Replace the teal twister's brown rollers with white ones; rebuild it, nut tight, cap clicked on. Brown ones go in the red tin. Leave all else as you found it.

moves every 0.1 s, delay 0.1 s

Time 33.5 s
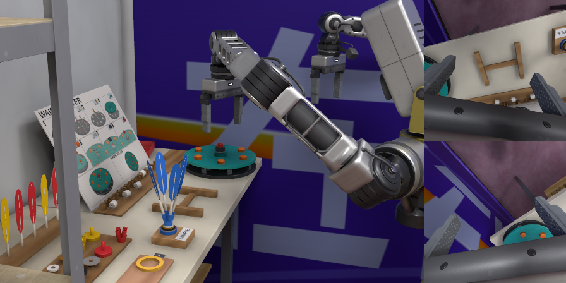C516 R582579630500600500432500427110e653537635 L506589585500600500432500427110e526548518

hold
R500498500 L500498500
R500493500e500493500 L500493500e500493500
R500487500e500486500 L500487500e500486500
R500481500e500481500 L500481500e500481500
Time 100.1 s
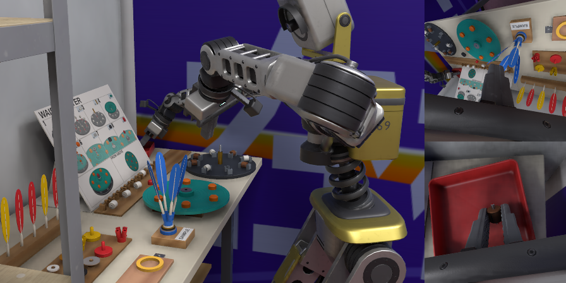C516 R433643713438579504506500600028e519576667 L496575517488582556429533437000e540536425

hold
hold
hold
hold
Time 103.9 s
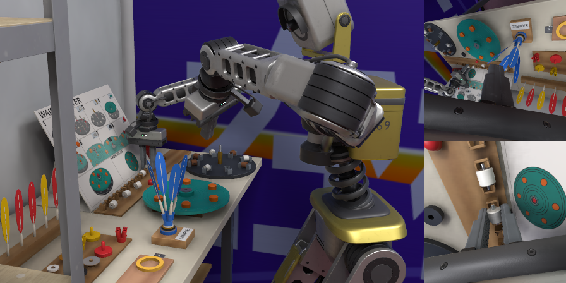C516 R449638654500600500404500527018e518568668 L496575518488582556429533437000e540536425

R525481499500494500500
R541489499500490500500
R553497498499486499500
R558500497499485499500
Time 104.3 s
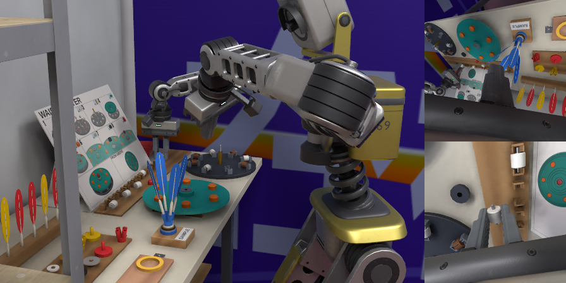C516 R466633653499600500401499513018e533562674 L496575518488582556429533437000e540536425

R559500497500485499500
R560500498500485499500
R560501498499485499500
R560501497499485500500e550479496
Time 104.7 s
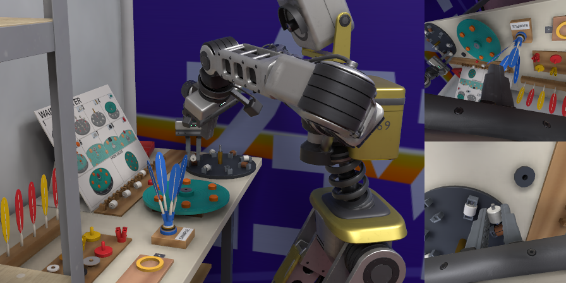C516 R488633652500600500400500493018e549556677 L496575517488582556429533437000e540536425

R557500497500486500500e549481492
R545499498500489500500
R532500499500492499500
R516500499
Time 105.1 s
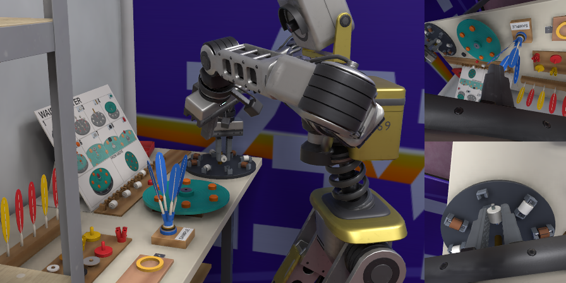C516 R512633651499600500404500473018e573546673 L496575517488582556429533437000e540536425

hold
R500500500
hold
R500500500500499500500
hold
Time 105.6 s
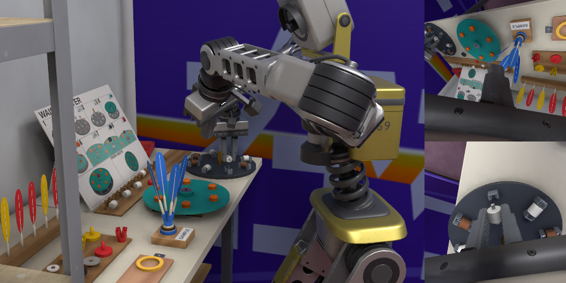C516 R513633651500600500404500472018e573545673 L496575517488582556429533437000e540536425

R500506501
R501516501
R501521501
R500518500
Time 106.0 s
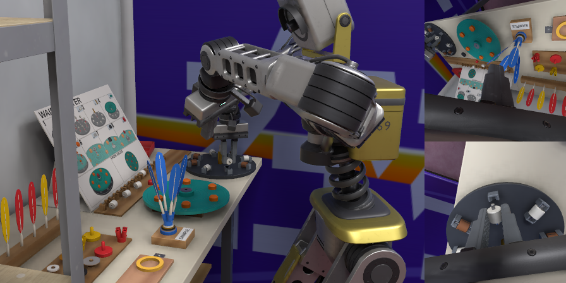C516 R513637651500600500404500472018e570546674 L496575517488582556429533437000e540536425

R500511499
hold
R500511500498499498510
hold
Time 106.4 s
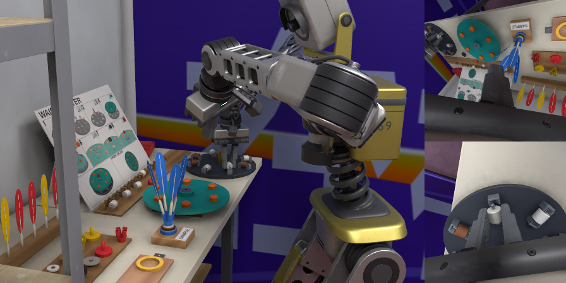C516 R513638651499600502404499472018e570546674 L496575517488582556429533437000e540536425

hold
hold
hold
hold
R496507498498500500500
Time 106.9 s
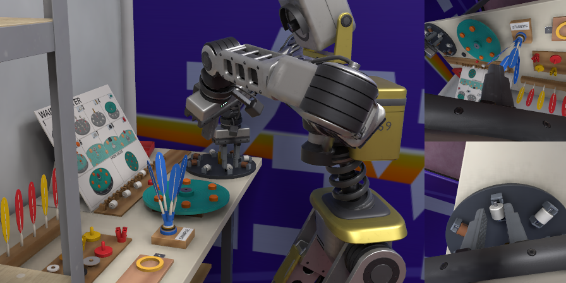C516 R514638651500600502404500472027e571546674 L496575517488582556429533437000e540536425

R496503498
R496499498
R499494500
hold
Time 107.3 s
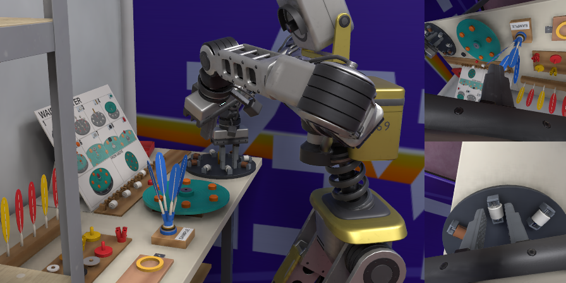C516 R513638651500600500404500471028e571546674 L496575518488582556429533437000e540536425

R500498500
hold
hold
R501489500e508500498
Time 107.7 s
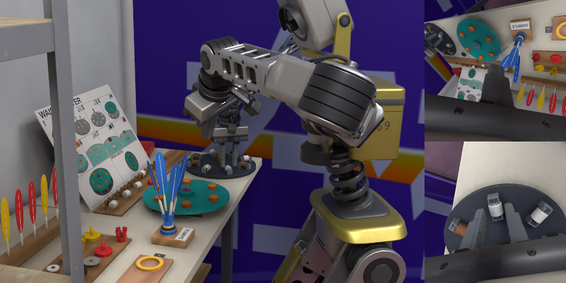C516 R513637651500600500404500471028e571545674 L496575517488582556429533437000e540536425

R501480501500498500500e514499496
R506479505500490500500
R512484510500479500504
R519495515500468500500
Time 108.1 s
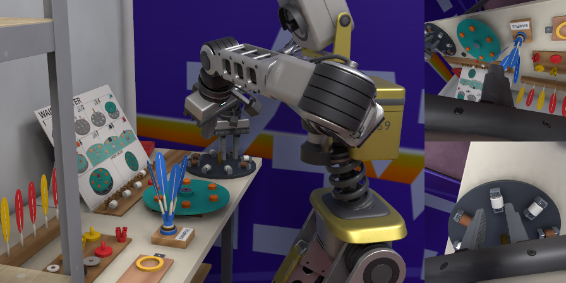C516 R515630653500600500408500461028e579543671 L496575517488582556429533437000e540536425

R524505519500460500500e521489488
R523508519500461500500e519491489
R519506516500467500500e514493491
R511504509500480499500
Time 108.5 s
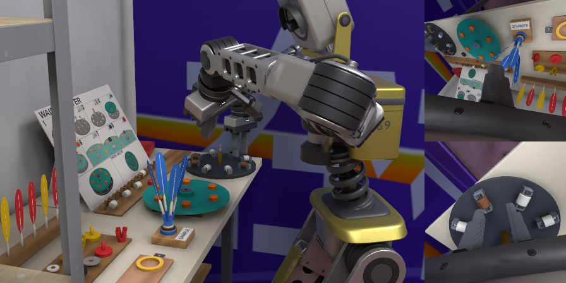C516 R524631660500600500441499419032e587539666 L496575518488582556429533437000e540536425

R504502503
hold
hold
R500511500500500500497
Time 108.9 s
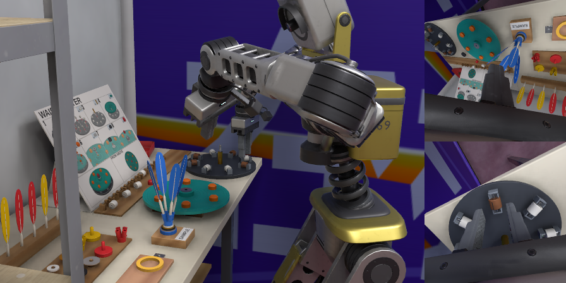C516 R526632662500600500451500413032e587538666 L496575517488582556429533437000e540536425

R500522500
R500524500
R500519500
R500510500
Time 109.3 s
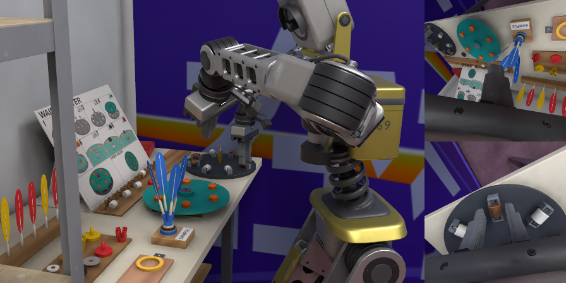C516 R526640662501600499451500413029e582541669 L496575518488582556429533437000e540536425

R500503500
hold
R500500500500499500471
hold
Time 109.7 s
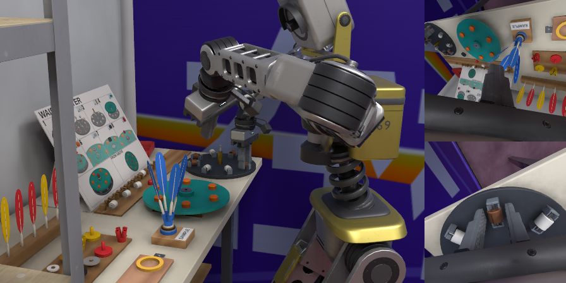C516 R526642662500600500451500413027e581541669 L496575517488582556429533437000e540536425

hold
hold
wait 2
R500489500
R499478501500502501500e513495492
